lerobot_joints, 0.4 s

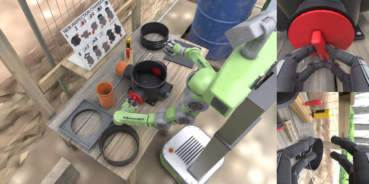R joints 3 -13 16 105 30 -47 -3, 622 -175 292, 93 14 -35, 35 0 94, 32, tips 18 -24 147, 18 24 147, -18 24 147, -18 -23 146. L joints 34 7 18 46 91 -105 -6, 508 233 78, 37 -77 -52, -92 -26 -28, 8, tips 19 10 144, 18 -14 145, -18 -3 142, -18 7 143. Torso joints 691. Base. Camera -150 749 1474, 42 -36 -83, -65 -76 0
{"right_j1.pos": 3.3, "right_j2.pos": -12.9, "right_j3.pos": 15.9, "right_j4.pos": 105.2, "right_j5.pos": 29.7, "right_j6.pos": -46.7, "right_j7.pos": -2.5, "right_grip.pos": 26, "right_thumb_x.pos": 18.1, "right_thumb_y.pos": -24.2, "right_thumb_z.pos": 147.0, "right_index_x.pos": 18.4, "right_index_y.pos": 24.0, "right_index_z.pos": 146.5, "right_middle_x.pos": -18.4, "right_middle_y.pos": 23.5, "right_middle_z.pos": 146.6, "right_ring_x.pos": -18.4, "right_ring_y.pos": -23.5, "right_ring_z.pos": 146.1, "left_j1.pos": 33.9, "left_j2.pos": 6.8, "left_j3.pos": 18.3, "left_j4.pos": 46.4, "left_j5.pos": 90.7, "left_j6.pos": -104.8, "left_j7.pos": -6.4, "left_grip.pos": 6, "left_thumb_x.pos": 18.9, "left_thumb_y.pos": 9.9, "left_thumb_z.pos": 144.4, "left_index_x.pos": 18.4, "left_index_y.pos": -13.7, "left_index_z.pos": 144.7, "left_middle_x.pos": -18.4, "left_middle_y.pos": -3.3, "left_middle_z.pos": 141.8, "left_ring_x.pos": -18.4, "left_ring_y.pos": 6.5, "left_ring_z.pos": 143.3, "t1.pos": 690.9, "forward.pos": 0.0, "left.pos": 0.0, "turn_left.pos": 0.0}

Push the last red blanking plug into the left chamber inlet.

{"right_j1.pos": 3.1, "right_j2.pos": -13.0, "right_j3.pos": 15.9, "right_j4.pos": 105.4, "right_j5.pos": 29.2, "right_j6.pos": -46.6, "right_j7.pos": -2.2, "right_grip.pos": 26, "right_thumb_x.pos": 18.1, "right_thumb_y.pos": -24.2, "right_thumb_z.pos": 147.1, "right_index_x.pos": 18.4, "right_index_y.pos": 23.9, "right_index_z.pos": 146.6, "right_middle_x.pos": -18.4, "right_middle_y.pos": 23.7, "right_middle_z.pos": 146.4, "right_ring_x.pos": -18.4, "right_ring_y.pos": -23.3, "right_ring_z.pos": 146.1, "left_j1.pos": 34.8, "left_j2.pos": 7.8, "left_j3.pos": 17.7, "left_j4.pos": 45.2, "left_j5.pos": 91.6, "left_j6.pos": -105.7, "left_j7.pos": -7.1, "left_grip.pos": 0, "left_thumb_x.pos": 18.1, "left_thumb_y.pos": -20.2, "left_thumb_z.pos": 124.4, "left_index_x.pos": 18.4, "left_index_y.pos": 30.3, "left_index_z.pos": 113.7, "left_middle_x.pos": -18.4, "left_middle_y.pos": 30.8, "left_middle_z.pos": 114.8, "left_ring_x.pos": -18.4, "left_ring_y.pos": -30.5, "left_ring_z.pos": 114.3, "t1.pos": 691.2, "forward.pos": 0.2, "left.pos": -0.8, "turn_left.pos": -0.1}
